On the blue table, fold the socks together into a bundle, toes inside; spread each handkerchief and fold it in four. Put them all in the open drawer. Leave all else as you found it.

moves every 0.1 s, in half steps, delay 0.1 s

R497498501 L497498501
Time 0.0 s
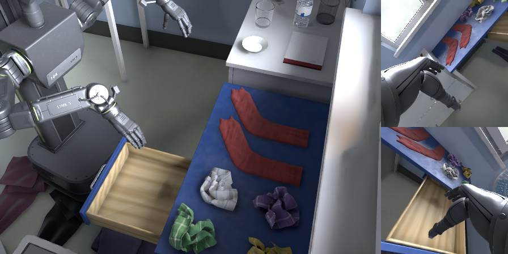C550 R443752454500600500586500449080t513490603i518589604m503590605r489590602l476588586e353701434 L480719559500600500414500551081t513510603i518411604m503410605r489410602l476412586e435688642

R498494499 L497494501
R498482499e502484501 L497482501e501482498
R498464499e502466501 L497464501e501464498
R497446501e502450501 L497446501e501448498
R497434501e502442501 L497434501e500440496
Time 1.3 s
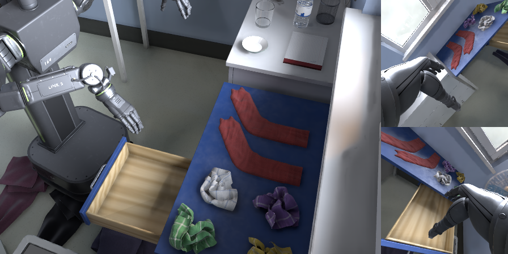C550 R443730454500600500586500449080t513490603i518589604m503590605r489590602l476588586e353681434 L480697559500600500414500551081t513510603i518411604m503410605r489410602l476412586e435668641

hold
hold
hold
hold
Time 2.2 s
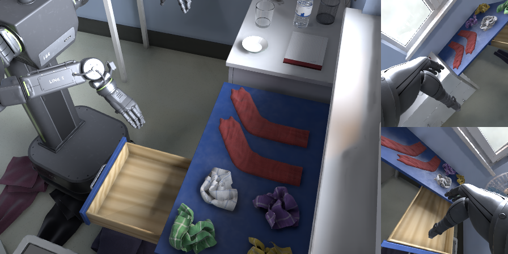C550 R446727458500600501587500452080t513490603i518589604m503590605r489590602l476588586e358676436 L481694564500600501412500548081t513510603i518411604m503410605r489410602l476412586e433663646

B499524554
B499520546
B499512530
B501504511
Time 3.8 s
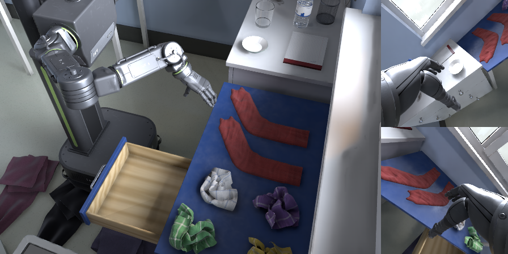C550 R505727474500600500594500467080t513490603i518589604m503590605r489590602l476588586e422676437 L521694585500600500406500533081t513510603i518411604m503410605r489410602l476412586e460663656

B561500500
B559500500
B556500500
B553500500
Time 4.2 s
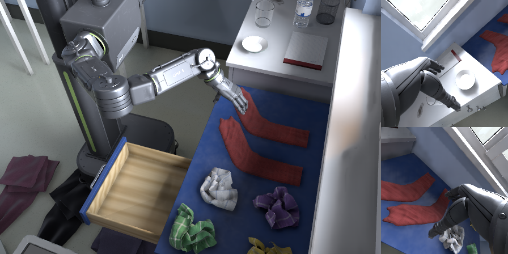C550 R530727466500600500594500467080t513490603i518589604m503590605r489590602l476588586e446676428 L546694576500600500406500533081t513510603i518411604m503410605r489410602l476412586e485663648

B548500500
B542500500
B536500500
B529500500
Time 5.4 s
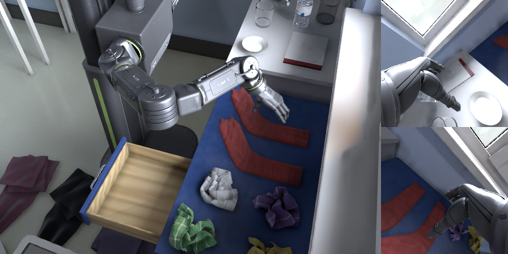C550 R558726456500600500594500467080t513490604i518588605m503589605r489589602l476587586e475676418 L574694566500600500406500533081t513510604i518412605m503411605r489411602l476413586e513663638

R517524473t500512500i500488500m500488500r500488500l500494503 L448538428504524498500t500487500i500512500m500512500r500512500l500506503e523496479
R519526469t500512500i500489500m500488500r500488500l501493503 L440544418504528498500t500489500i500511500m500512500r500512500l501507503e522484471
R520528468t500506500i500498500m500498500r500494500l501493502 L438548415504528498500t500495500i500502500m500502500r500506500l501507502
R520530468t501523497i500489499m500494499r500494500l500492501 L439550413504528498500t501478497i500511499m500506499r500505500l500509501
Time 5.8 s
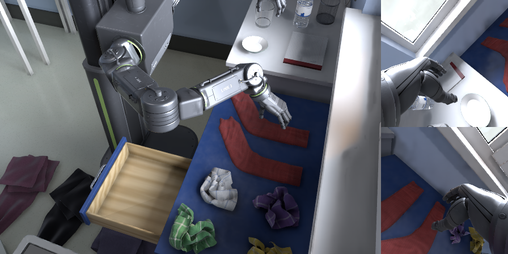C550 R561730452500600500594500467055t513505604i518572606m503573605r490574602l476578591e475678418 L567700555501600502410500544055t513495605i518428606m503427605r490427602l477422591e517663635

R520532468t500503500i500497500m500497500l500498500 L440552414501528498500t500497500i500503500m500503500l500502500
R522530469t501515498i500491499m500494499r500498500l500497500 L443556413501530498500t501485498i500509499m500506499l500503500
R521532470t500493501i500502500m500498500 L445558414501530498500t499507501i500498500m500502500l500501500e538476434
R522532471l500498500 L447558414502530497500
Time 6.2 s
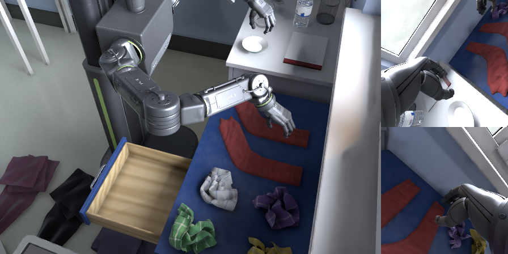C550 R565735446500600500594501467037t513517604i518566605m503568605r490568602l477572592e476681418 L558709541503600504418500558037t513483604i518434605m503432605r490431602l477428592e522659627

R522532471 L450560413502528497500
R522532471 L451560411502530497500t500504500
R524530472 L454562411501530498500
R524530472 L454562411502532497500e545500401
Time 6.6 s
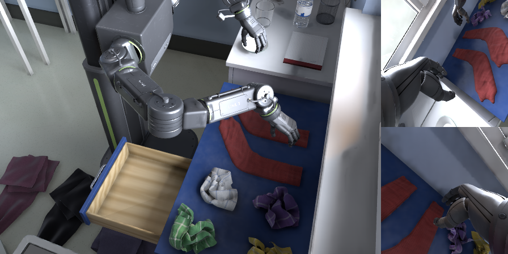C550 R569741441500600500594500467042t513512605i518567605m503567605r490568602l477570592e478684418 L550718527506600505429500570043t512488605i518433605m503433605r490431602l477430592e529655615

R524528472 L457562410502532497500e542506397
R524528472 L456562412502532497500e539512395
R526528474 L457564413502532497500e538524396
R525530475 L459566414500532496500e535534397
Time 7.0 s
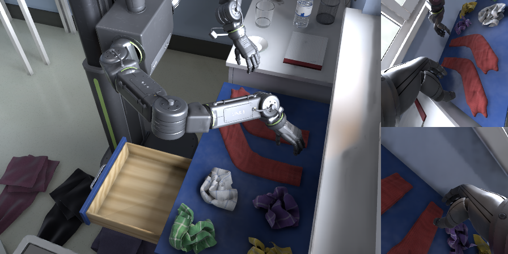C550 R573746437500600500594501467043t513512605i518567605m503567605r490568602l477570592e481687419 L543729512508599506443500582044t513489604i518432605m503433605r490431602l477430592e536656598

R525532475 L463570416500530496500e531542400
R523534479 L465576420500526496500e528550402
R521538480 L466582425500522496500e524558404
R518544483 L471588433499516497500e521568412
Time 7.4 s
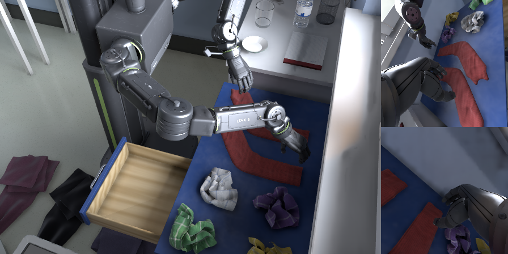C550 R577752432500600500594501467043t513512605i518567605m503567605r490568602l477570592e484691421 L537740498511599506457499590044t513489604i518432605m503433605r490431602l477430592e541661582

R514552485 L476594440498512499500e520582421
R511560490 L480602452498506499500e526612446
R507566493 L485604463e527636467
R506560499 L490592475e518626478
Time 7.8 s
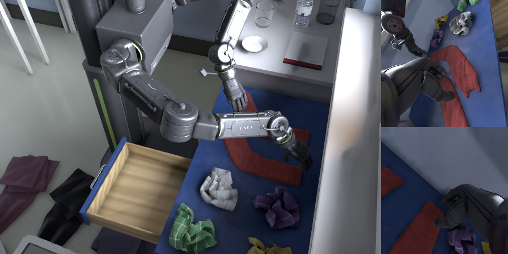C550 R580760429500600500594500467043t513512605i518567605m503567605r490568602l477570592e486695423 L532755488513599505465499594044t513489604i518432605m503433605r490431602l477430592e544674568

R503548499 L495572485e511600493
R500528500 L497544493e506560499
Le501534498
hold
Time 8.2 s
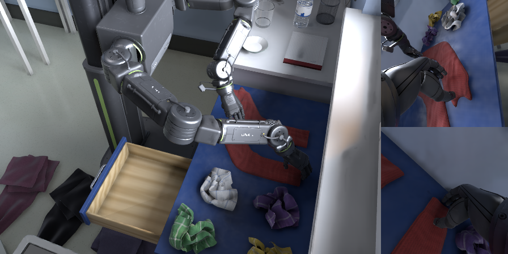C550 R581769429500600500594500467043t513512605i518567605m503567605r490568602l477570592e488700425 L531768484513599505465500594044t513489604i518432605m503433605r490431602l477430592e547691565

hold
hold
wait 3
R498496503 L501498503
hold
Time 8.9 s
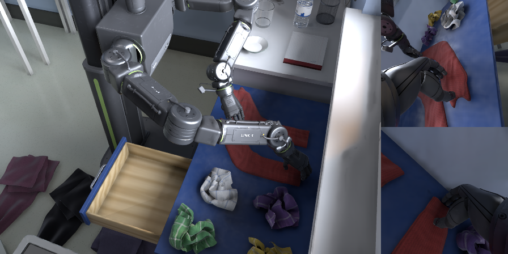C550 R581769429500600500594500467043t513512605i518567605m503567605r490568602l477570592e488700425 L531769484513599505465500594044t513489604i518432605m503433605r490431602l477430592e547693566

hold
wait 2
R498500503
R498504503 L498502503
R498506503 L498504503
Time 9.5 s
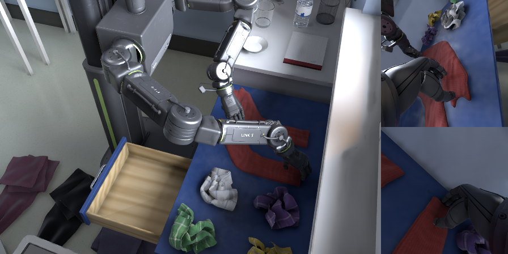C550 R581769429500600500594500467043t513512605i518567605m503567605r490568602l477570592e488700425 L531769484513599505465500594044t513489604i518432605m503433605r490431602l477430592e547693566

R499506502 L501504503
R497506501 L501504503
R497504501 L501504503
R497504501 L499506502
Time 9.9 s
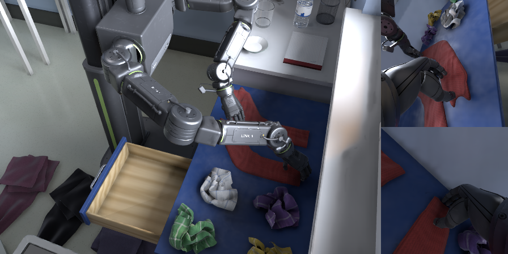C550 R581770429500600500594500467043t513512605i518567605m503567605r490568602l477570592e488701425 L531770484513599505465500594044t513489604i518432605m503433605r490431602l477430592e547693566

R499504502 L499506502
R498506503 L499506502
R498506503
R498506503 L499504502
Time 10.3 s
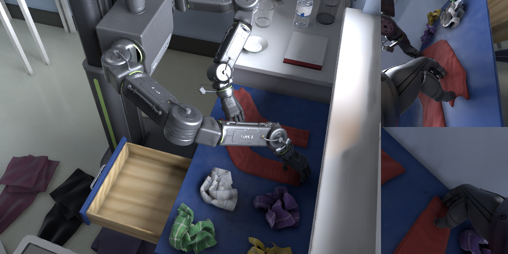C550 R581772429500600500594500467043t513512605i518567605m503567605r490568602l477570592e489702426 L531771484513599505465500594044t513489604i518432605m503433605r490431602l477430592e547694566

R499506502 L499504502
R499506502 L501504503
R499506502 L501504503
hold
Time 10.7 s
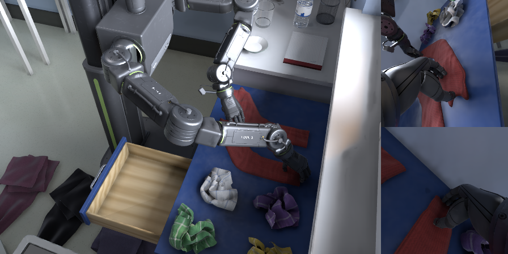C550 R581773429500600500594500467043t513512605i518567605m503567605r490568602l477570592e489702426 L532772484513599505465500594044t513489604i518432605m503433605r490431602l477430592e547695566

Rm500501501
Rt500499500
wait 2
L500500500
Rt499500500 L500502500
hold
Rm500502501 L499502502
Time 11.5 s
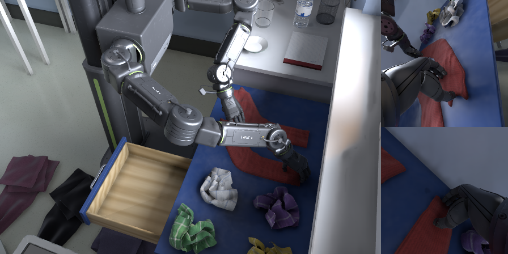C550 R581773429500600500594500467043t513511605i518567605m503567605r490568602l477570592e489703426 L532772484513599505465500594044t513489604i518432605m503433605r490431602l477430592e547695566

hold
R497504501 L499502502
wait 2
Rt500504500i500496501m500497501r500496500l500496500 Lt500496500i500504500m500503500r500504500l500503500
R496504502t500505500i500495500m500495500r500495500l500495500 L500504500t500495500i500505500m500504500r500505500l500504500
R493504503i500495500r500495500 L501504498t500495500m500504500r500505500l500504500
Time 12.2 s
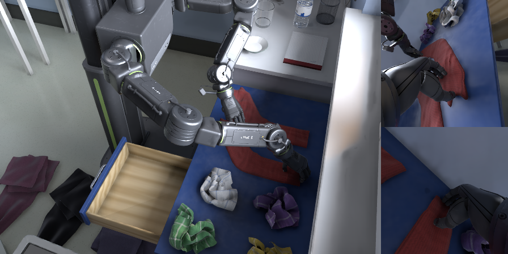C550 R581773429500600500594500467041t512512605i518566606m503566605r490567602l477568592e489703426 L532773484513599505465500594041t513488604i517433605m503434605r490433602l477432592e547696566

R491504504t500505500i500494500m500495500r500495500l500495500 L502504497t500495500i500505500m500504500r500505500l500504500
R491504504i500495500m500495500r500495500l500495500 L502502497t500496500m500504500r500505500l500504500
R491504504t500504500i500495500r500495500l500495500 L501502494t500496500i500504500m500504500r500505500l500504500
R491504504t500504500i500494500m500496501r500495500l500495500 L501504494t500496500i500504500m500504500r500505500l500504500
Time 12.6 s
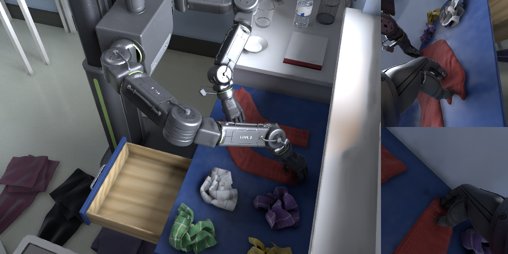C550 R580773429500600500594500467030t512517605i518560606m503560605r490560602l477562592e488702425 L532773484513599504465501594031t513482605i517437605m503439605r490439602l477437592e547696565

R491504504t500505500i500494500m500496501r500495500l500495500 Lt500496500i500504500m500504500r500505500l500505500
R491504504i500494500m500496500r500495500l500495500 L502504497t500496500i500504500m500504500r500505500l500505500
R491504504t500505500i500494500m500495500r500495500l500495500 L502504497t500495500m500504501r500505500l500505500
R491504504t500505500i500494500m500495500r500495500l500495500 L503504495t500495500i500504501m500504501r500505500l500505500
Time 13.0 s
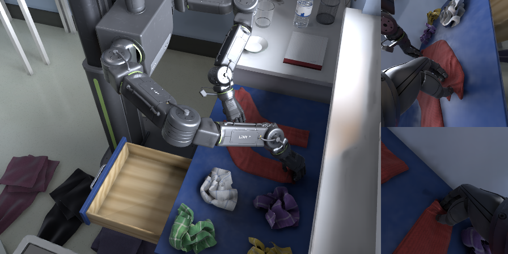C550 R579773430500600500594500467019t512522605i517553606m503555605r490554602l477556592e487702425 L532773483513599504465501594023t513478605i517442605m504444605r490445602l477442592e547696565

R492504502t500505500i500494500r500494500l500495500 L501504494m500505500r500505500l500505500
R492504502t500505500i500494500m500496501r500494500l500495500 Lt500495500i500504501m500506500r500505500l500505500
R492504502t500506500i500493500m500496501r500494500l500495500 L500504496t500495500i500505500m500506500r500505500l500505500
R491504504t500506500i500493499m500495500r500494500l500494500 L502504497t500495500i501506500m500505500r500505500l500506500
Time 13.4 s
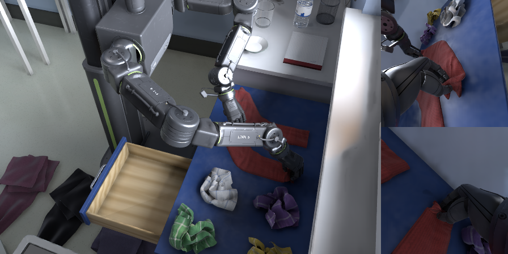C550 R578773430500600500594500467009t512526605i518547606m503550605r490548603l477550592e487702424 L533773481513599504465501594012t513473605i517447606m504450606r490451602l477448592e547696564

R491506504t500506500i500493498m500495500r500494500l500494500 L502504497t500495500i501506500m500506500r500506500l500506500
R491504504t500506500i500494498m500495500r500494500l500494500 L502504497t500495500i500506500m500506500r500506500l500506500
Rt500507499m500495500r500495499l501494500 Lt500495500i500506500m500506500r500506500l500506500
Rt500503499i500498499m500494499 Lt500494499i500506499m500506499r500505500l500506500
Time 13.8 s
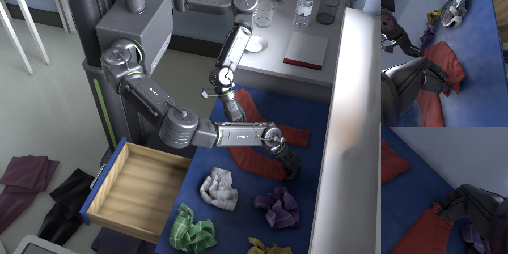C550 R577773430500600500594500467001t512530606i518543606m503545606r489541603l476543592e486702423 L533773480513599504465501594001t513468605i518453606m503456606r489458603l477455592e546696563

Rm500494500 L499506502t500492499i500507499m500506499
Rt502517494i499492497m500496498r500499500 Lt500493499
Rt504535483i497483492m501492495 Lt501482494i499509497m501506497
Rt508547468i496475486m501489492 Lt504464481i498519491m501511493
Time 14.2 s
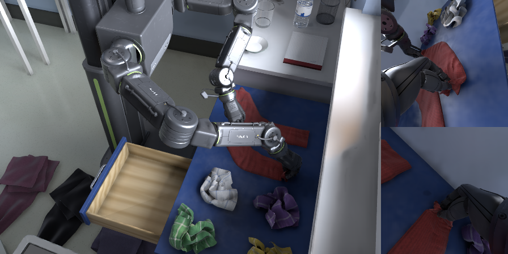C550 R577773431500600500594500467000t512530605i519543606m503542606r489538602l477539592e486702423 L533773480513599504465501594000t513469606i518456606m503458607r489462603l476460592e546696563

Rt508547465i496474484m502487491 Lt508451465i497528484m502516489
Rt508546466 Lt508451463i497529483m501517489
Ri496473484 Lt508452464
hold
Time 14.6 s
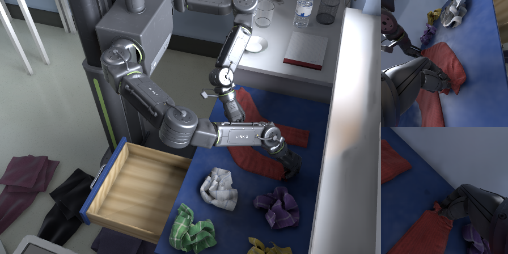C550 R577773431500600500594500467000t512533605i518544606m502543606r489538602l477539592e486702423 L533773480513599504465501594000t513466605i518456606m503459606r489462603l477461592e546696563

Lm502516490
R498500499 L499500502
R499488502i496472483 L498488503
R497472505 L499472506
R498454511 L498454511
R497440517 L497442517
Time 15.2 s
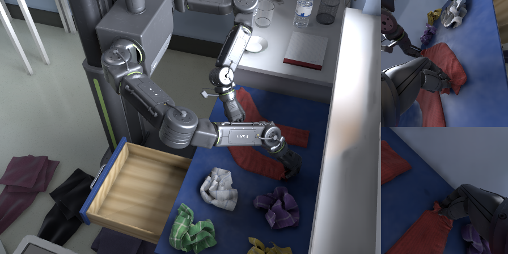C550 R577771431500600500594500467000t512534605i518544606m502543605r489538602l477539592e485701423 L533771480513599505465500594000t513466605i518455606m503460606r489462603l477461592e546695563

R495436523 L494438522e500450519
R494438529 L494440529502500501500e500450523
R492442535 L493442534
R493448542 L494448541
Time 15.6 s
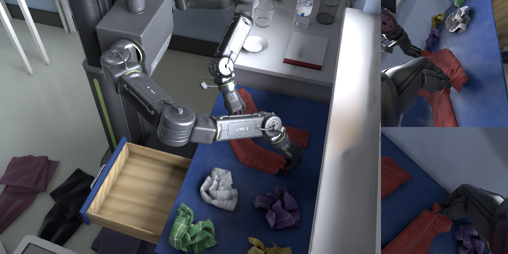C550 R576762434500600500594500467000t512534604i519544606m502543605r489538602l477539592e484696421 L533762483513599505465500594000t513466605i518455606m503460606r489462603l477461592e547687567

R492452547 L492452547
R495460553e510472511 L494460552
R498468557e515476514 L498468557
R504478561 L504478561
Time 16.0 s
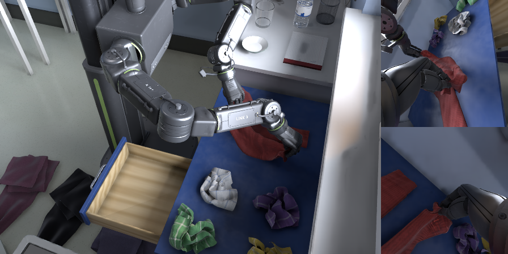C550 R576754441500600500594500467000t512534604i519544606m502543605r489538602l477539592e484692422 L532754490513599505465500594000t513466605i518455606m503460606r489462603l477461592e547681574

R508484564 L510486565
R511492558 L511494558
R510496548 L508498547
R508498533 L506498532e496494533
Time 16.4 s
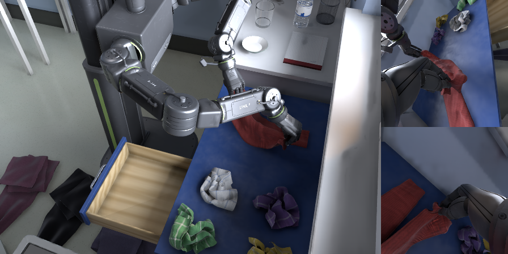C550 R577751450500600500594500467000t512534604i519544606m502543605r489538602l477539592e488690425 L533751500513599505465500594000t513466605i518455606m503460606r489462603l477461592e547679585

R503498518 Le498496518
hold
hold
hold
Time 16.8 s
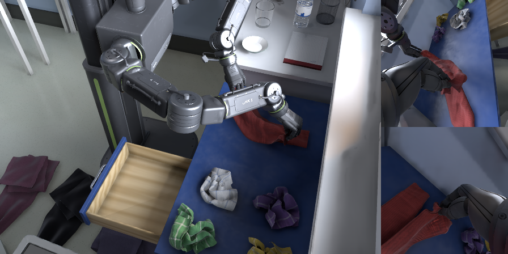C550 R578751455500600500594500467000t512534604i519544606m502543605r489538602l477539592e490690427 L534751504513599505465499594000t513466605i518455606m503460606r489462603l477461592e547679589

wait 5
R501504506 L503506507
R507510511 L506512513
R512518519 L512520522498500499500
R516524524 L518524528
R519528526498500499500 L521528531
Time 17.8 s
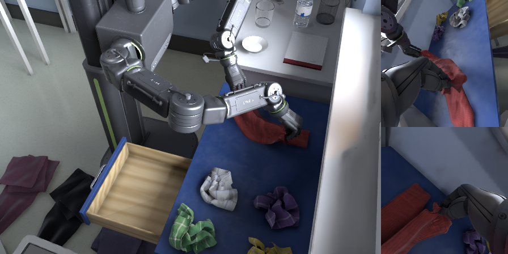C550 R579752456500600500594500467000t512534604i519544606m502543605r489538602l477539592e491691428 L535752506513599505465499594000t513466605i518455606m503460606r489462603l477461592e547680591

R521528527 L521530531
R520530529 L521532531e497516528
R520530529 L522532530
R520530529 L522532530
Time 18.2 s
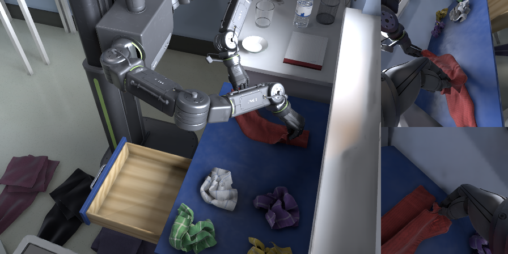C550 R582757460500600499594500467000t512534604i519544606m502543605r489538602l477539592e495694432 L539757511513599505465500594000t513466605i518455606m503460606r489462603l477461592e546684597

R523530528 L523530531
R523530528 L523530531
R522530530 L523530531
R520534529e524522538 L521534527
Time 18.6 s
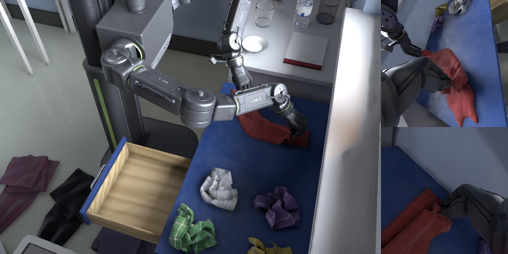C550 R586762465500600499594500467000t512534604i519544606m502543605r489538602l477539592e500698438 L543763515513599505465500594000t513466605i518455606m503460606r489462603l477461592e546686602

R519534526e523518540 L518534525
R513530520e518518532 L515530518
R509524512 L510524513
R503514507 L505516508
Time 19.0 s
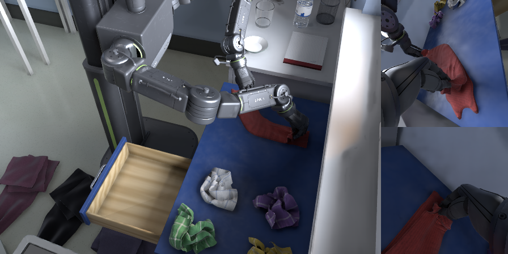C550 R590768469500600499594500467000t512534604i519544606m502543605r489538602l477539592e503701443 L547768520513599505465500594000t513466605i518455606m503460606r489462603l477461592e545690605

R501506503
hold
hold
hold
hold
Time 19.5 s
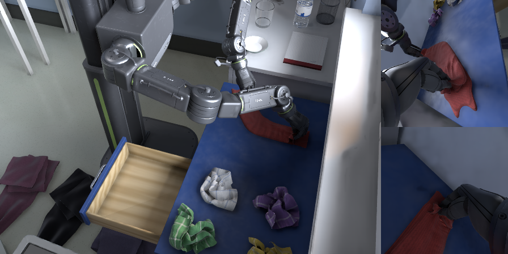C550 R591770470500600499594500467000t512534604i519544606m502543605r489538602l477539592e504702445 L548770521513599505465500594000t513466605i518455606m503460606r489462603l477461592e545691606

R498500499
hold
R497500498
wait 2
R498498499
hold
Rt508543468i496472484m502487492l500501500 Lt507454466i497529484m502514491r500499500l500499500
R500500500t505531481i498483491m502495496r499507501l497507501 L496500502t504467481i498517492m501504496r499491501l498492502
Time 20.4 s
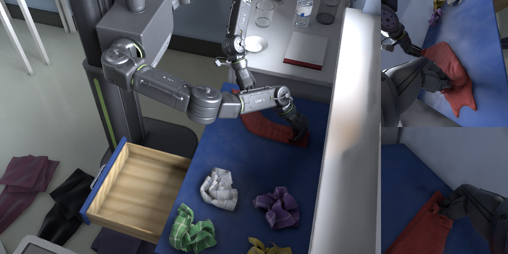C550 R591770470500600499594500467000t512534604i519544606m502543605r489538602l477539592e504702445 L548770521513599505465500594000t513466605i518455606m503460606r489462603l477461592e545691606

R503502499t501502497i499508500m501512500r499518502l497517502 L497502505t500498497i500489501m500482501r498478502l498481503
R504502498t500478501i500521500m500523501r498527501l499526500 L496504507t499527500i500474500m500468500r499468500l500469500
R505502496t501473501i500520500m500522500r499524500 L495504509t499535499i499472498m500470499r501472499l502472498
R505502496t501473501i500519499m500516500r501514498 L495502509t499534500i499477497r502483498l502482497
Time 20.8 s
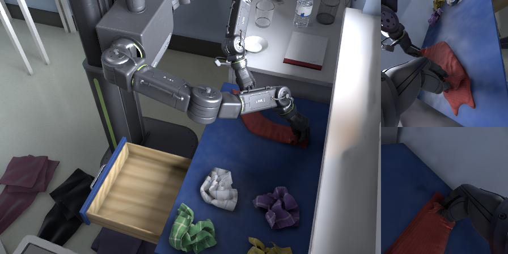C550 R591771469500600499594500467016t512528604i518556606m504558606r488558604l475559594e504703445 L547771521513599505465500594022t513474605i518440607m503438607r488437604l475438595e544691607

R506500499t500489499i500508499m500506499r502506499l502507499 L495500509t500515499i499490498m500492499r501492499l501491498
R506498499 L496500507t500504500i500498500l500495498
R506498499t500501500r501501500 L496498507t500499500
R504498498 L496498507l500498499
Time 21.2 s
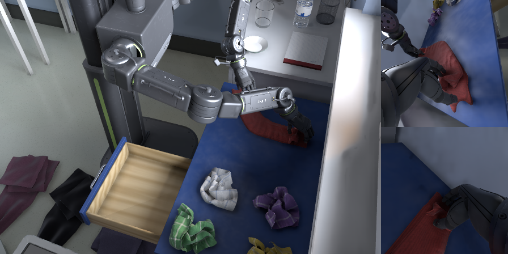C550 R593771469500600499594500467045t513510604i518568605m504568605r489568603l477569592e504703446 L547771523513599505465500594059t513497605i517425605m503425605r489425603l477425592e544692608

R504498498 L496498507
R505498496 L495500509
R505498496 L495500509
R504498498 L495500509
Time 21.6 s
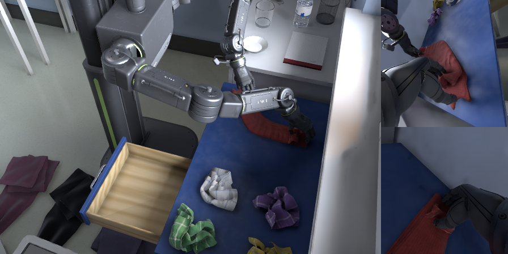C550 R594771468500600499594500467044t513511604i518568605m504568605r490568602l477569592e505704447 L546771524513599505465500594058t513496604i518425606m503425605r489425603l477426592e543692609

R504498498 L494498506
R504498498 L494498506
R506500499 L496498507
R503500499 L495500509
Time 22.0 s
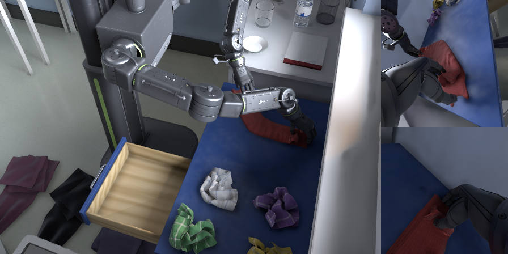C550 R595771468500600499594500467044t513511604i518568605m504568605r490568602l477569592e505704448 L546771525513599505465500594058t513496604i518425606m503425605r489425603l477426592e543692611

L495500509
R498498499 L495500509
L496498507
hold
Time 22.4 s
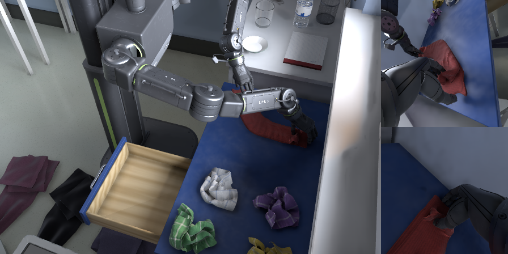C550 R595771468500600499594500467044t513511604i518568605m504568605r490568602l477569592e506704449 L545771527513599505465500594058t513496604i518425606m503425605r489425603l477426592e542692612

hold
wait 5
R498476499 L498500499
R495452497 L498500496
R490420489 L499500494
